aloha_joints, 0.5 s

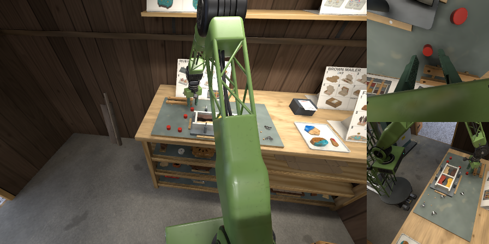R joints 1 41 100 0 39 -15, 875 -16 902, 0 0 -100, -24 97 0, 46. Torso joints 606. Base. Camera 22 182 1534, 73 -11 -67, -15 -99 0
[0.020, 0.722, 1.743, 0.000, 0.676, -0.263, 0.45, 0.606, 0.000, 0.000, 0.000]

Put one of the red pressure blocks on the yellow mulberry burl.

[0.020, 0.751, 1.761, 0.001, 0.627, -0.264, 0.45, 0.606, 0.000, 0.000, 0.000]
